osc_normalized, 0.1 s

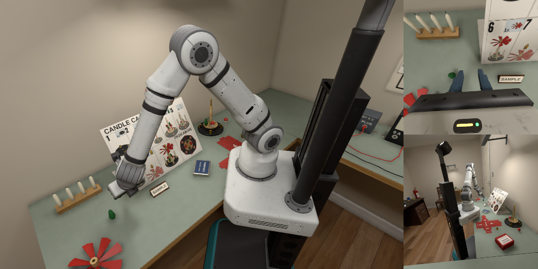R 540 190 101, 44 -29 -85, -55 -84 0, 34. Base. Camera 156 649 725, 15 -80 -58, -98 -18 -1

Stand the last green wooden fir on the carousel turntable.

[0.041, 0.085, -0.033, -0.008, -0.013, 0.072, 0.39, 0.000, 0.000, 0.000]
